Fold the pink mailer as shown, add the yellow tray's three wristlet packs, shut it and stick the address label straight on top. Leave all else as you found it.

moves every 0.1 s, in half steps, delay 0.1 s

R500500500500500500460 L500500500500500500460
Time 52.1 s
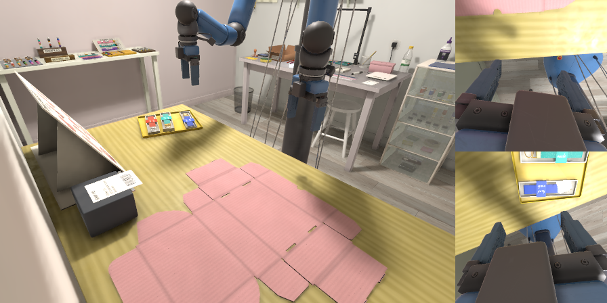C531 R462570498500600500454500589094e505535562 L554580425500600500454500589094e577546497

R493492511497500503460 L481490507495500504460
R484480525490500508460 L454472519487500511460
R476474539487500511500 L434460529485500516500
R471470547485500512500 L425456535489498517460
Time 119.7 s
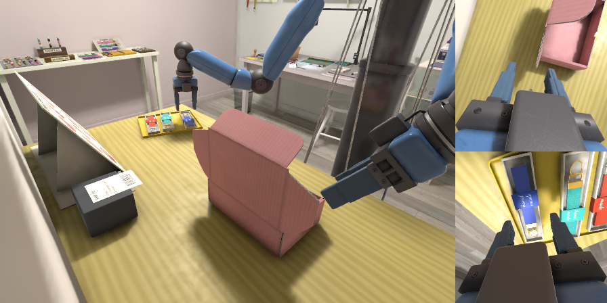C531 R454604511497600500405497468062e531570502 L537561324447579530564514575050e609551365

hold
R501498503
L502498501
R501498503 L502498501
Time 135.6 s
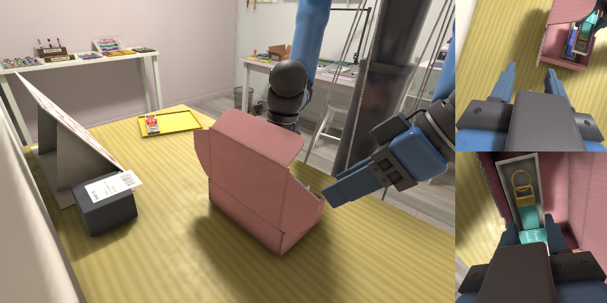C531 R526594378495599490426490433045e555566454 L538561324447579530564515575050e609551365

R500570500
R500564500
R500550500500500500511
R500528500
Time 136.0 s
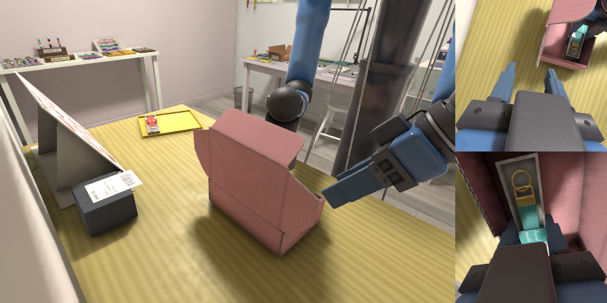C531 R526610378495599491426490433045e556568457 L538561324447579530564514575050e609551365

hold
hold
hold
hold
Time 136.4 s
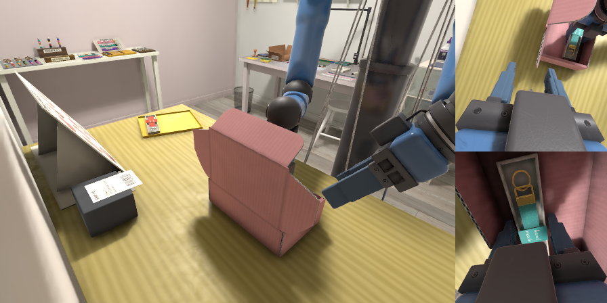C531 R526613378495599491426490433056e556568458 L538561324447579530564515575050e609551365

R500494500
R500466500
R500438500
R499426502
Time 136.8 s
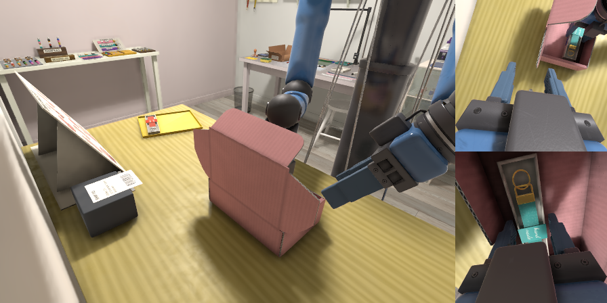C531 R526610378495599491426490433056e556568457 L538561324447579530564514575050e609551365

R497426505497500501506
R482438531492500503500
R465452559488500505500
R450466575486500509500
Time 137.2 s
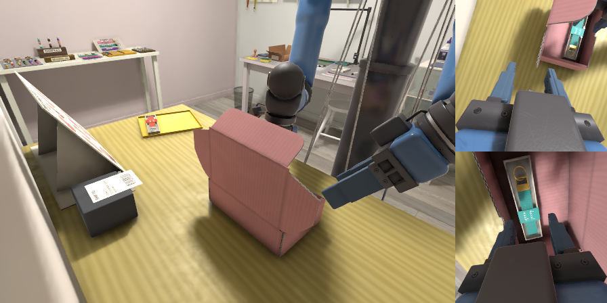C531 R524595381494599488426487434056e555568457 L538561324447579530564514575050e609551365

R440478582486500509500
R432486584491502509500
R427490584495504506500
R425494585497508505500
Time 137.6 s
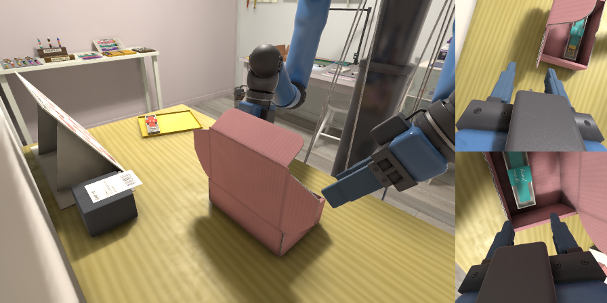C531 R514589396488597478427477436062e554573470 L538561324447579530564514575050e609551365

R424496587499512506500
R420498589502512505500
R417500590503512506500
R417502590504512505500
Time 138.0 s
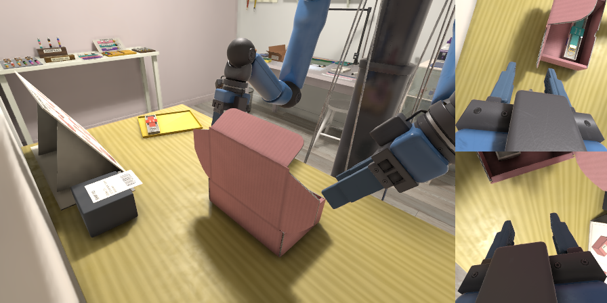C531 R497588415483596477424472441062e552575479 L538561324447579530564514575050e609551365

R415502591505512503500
R415502591506512501500
R415504591509512500500
R413506590510512498500
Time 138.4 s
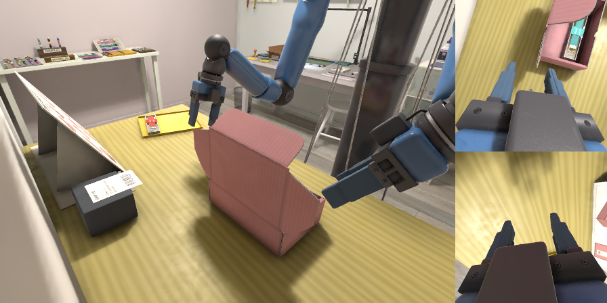C531 R476588438479596482419473448062e546574483 L538561324447579530564514575050e609551365

R413506590509512496500
R414506588508512493500
R415508587509512491500
R415510587509512487500
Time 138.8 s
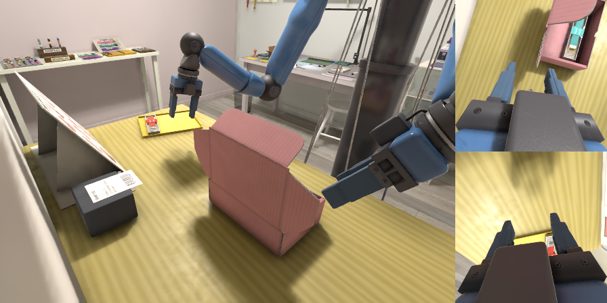C531 R457590458481598490414479454062e534571486 L538561324447579530564515575050e609551365

R416512585509512482500
R419514582508510480500
R421516579507510479500
R425520576505510487500
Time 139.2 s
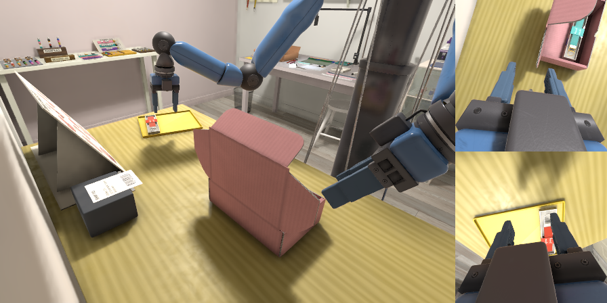C531 R438593477494600497408493460062e516561489 L538561324447579530564515575050e609551365

R429526572505508496500
R439540561
R450548549
R473532526
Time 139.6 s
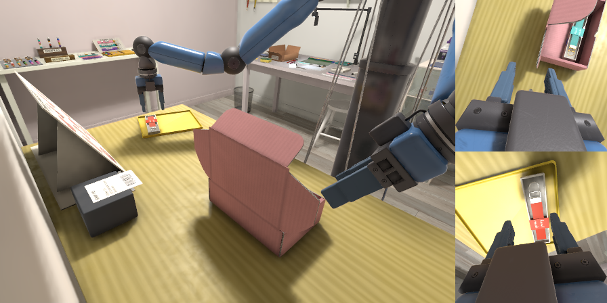C531 R423599493501600500406501465062e502548495 L538561324447579530564515575050e609551365

R490510506
hold
hold
hold
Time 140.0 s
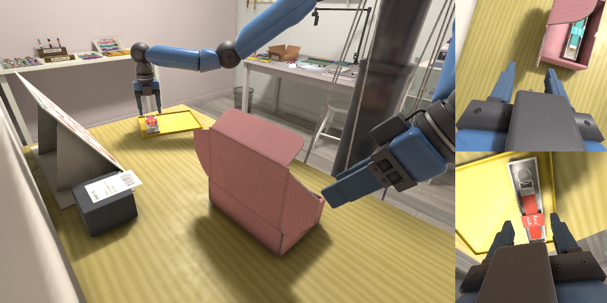C531 R419603497501600500406501465062e499544497 L538561324447579530564514575050e609551365

hold
R499514502
R501530503500502500500
R503542504
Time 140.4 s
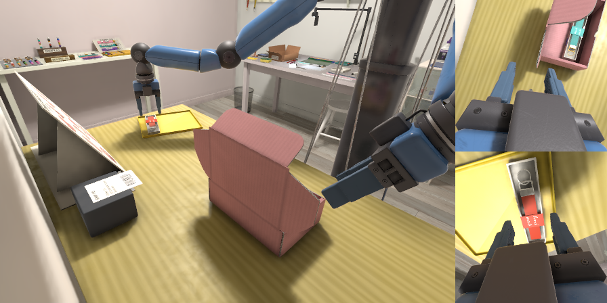C531 R419605497500600500406500465062e499544497 L538561324447579530564514575050e609551365

R502548501
R500542500
R500532500
R500518500
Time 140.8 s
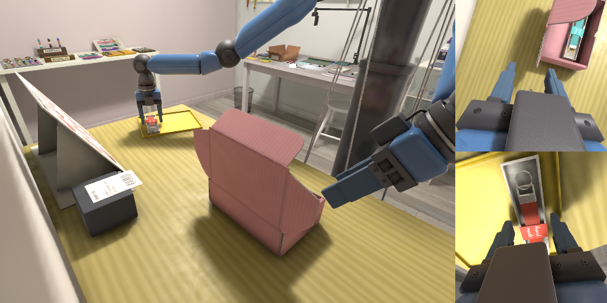C531 R420614497501600500406501466062e498544497 L538561324447579530564514575050e609551365

hold
hold
R502500501500500500481
hold
hold
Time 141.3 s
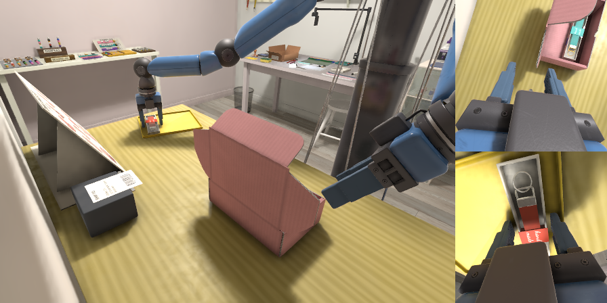C531 R420617497500600500406500466062e498543497 L538561324447579530564514575050e609551365

hold
hold
hold
hold
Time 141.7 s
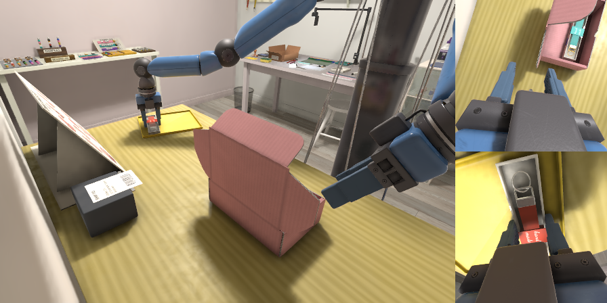C531 R420617497500600500406500466045e498543497 L538561324447579530564514575050e609551365

hold
R504462497
R509426491
R520414479
R534420464
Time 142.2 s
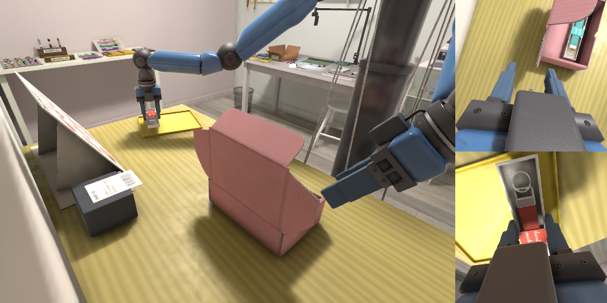C531 R421607496500600500406500466045e500546497 L538561324447579530564514575050e609551365

R551434445500496500500
R564448432499492502500
R571460424496492512500
R576470418495490522500
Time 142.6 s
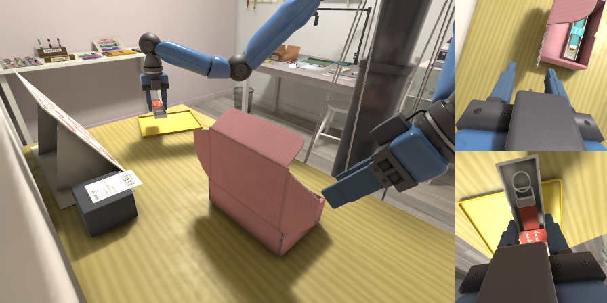C531 R433593483497600500407497463045e509555492 L538561324447579530564514575050e609551365

R583478413494490524500
R587482410492490520500
R587486410492490516500
R586490407492490512500
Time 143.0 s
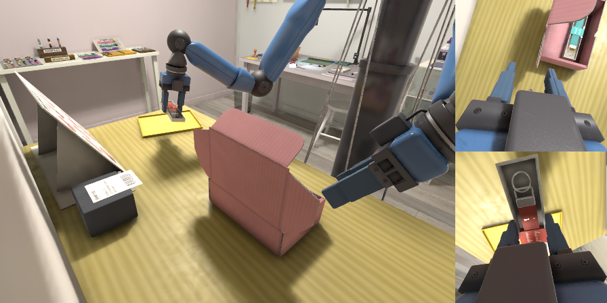C531 R451588464480598494412480457045e528568487 L538561324447579530564514575050e609551365

R588492404491490509500
R588494404491490504500
R591496403490488502500
R591498403491488500500
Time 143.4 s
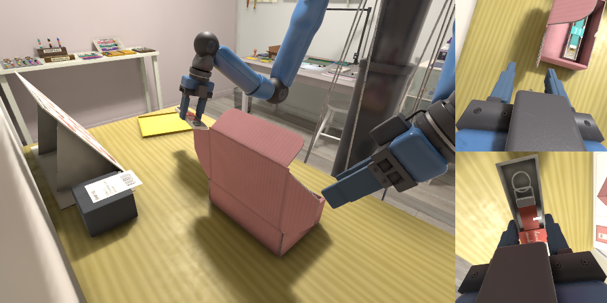C531 R470587443475596487417472452045e542573483 L538561324447579530564514575050e609551365

R588498404493490496500
R587500405494490495500
R586500407496488495500
R584502406496488495500
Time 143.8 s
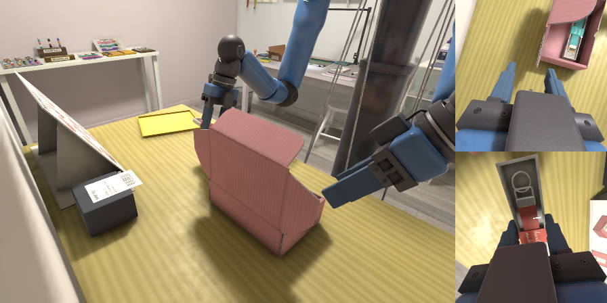C531 R489587422478596480421471446045e550575480 L538561324447579530564514575050e609551365

R582502407497488492500
R580504411500490491500
R576504413501490494500
R573506416501490494500
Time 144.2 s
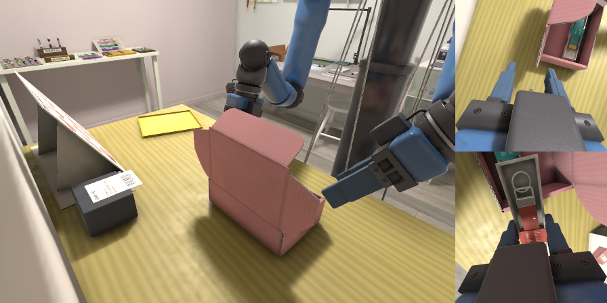C531 R507588402484596479424474440045e553574473 L538561324447579530564514575050e609551365

R568510420505490491500
R564514425509492491500
R555520429514496491500
R546524438516500490500
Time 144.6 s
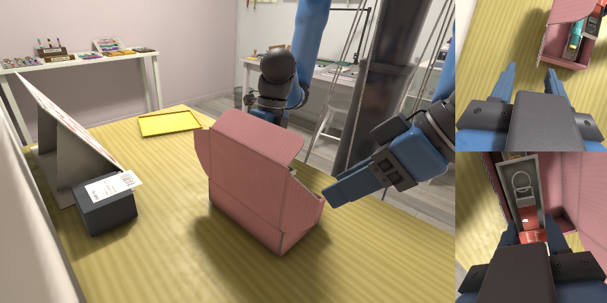C531 R522591385491598483427482434045e554570462 L538561324447579530564514575050e609551365

R527516465513500493500
R508504488
hold
hold
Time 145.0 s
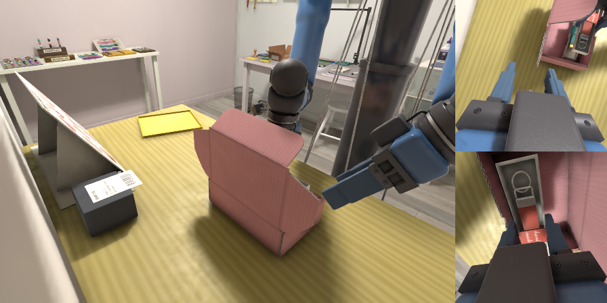C531 R526594378495599491426490433045e554566453 L538561324447579530564514575050e609551365

hold
hold
R500518500
R500538500
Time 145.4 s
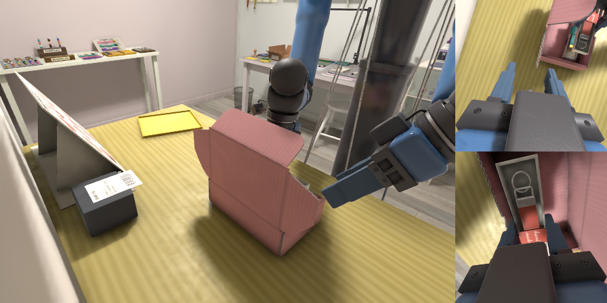C531 R526594378495599490426490433045e554566453 L538561324447579530564514575050e609551365

R499552502
R500558500
R500554500
R500540500500500500511
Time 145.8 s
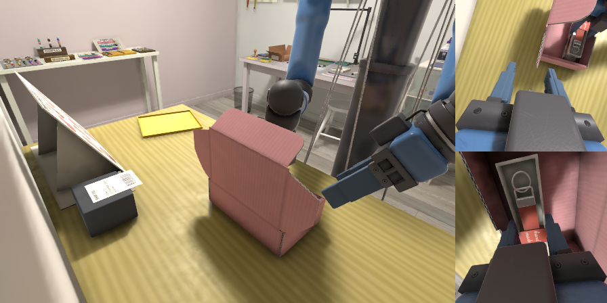C531 R526606378495599491426490433045e555568456 L538561324447579530564514575050e609551365

R500520500
R500506500
hold
R500494500
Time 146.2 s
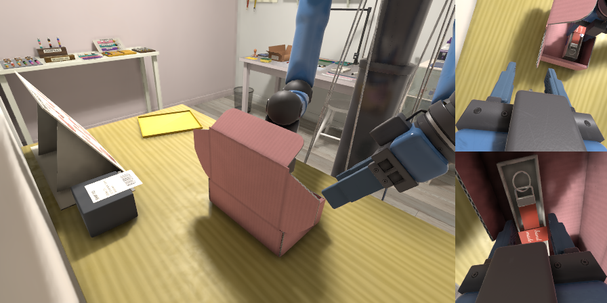C531 R526610378495599491426490433056e556568457 L538561324447579530564514575050e609551365

R500472500
R500450500
R500440500
R499438506497500501494
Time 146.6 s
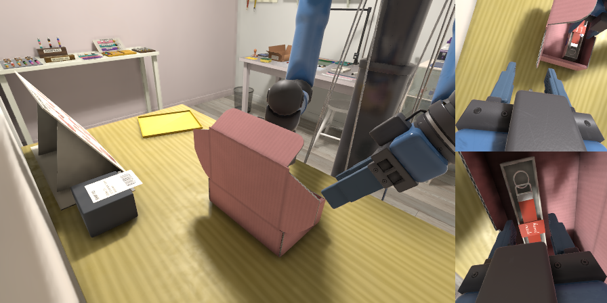C531 R526603378495599491426490433056e555568456 L538561324447579530564514575050e609551365

R491424527486500506500
R479412550472500510500
R461414563463500506500
R445420566462502496500
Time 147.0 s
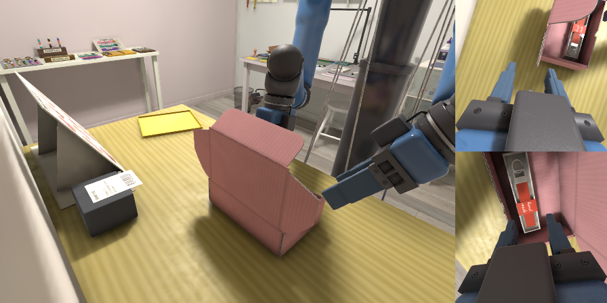C531 R524588384491597479427479435050e555570460 L538561324447579530564514575050e609551365

R432428562464502491500
R420436555466502487500
R410444548470504484500
R406448539472504484500
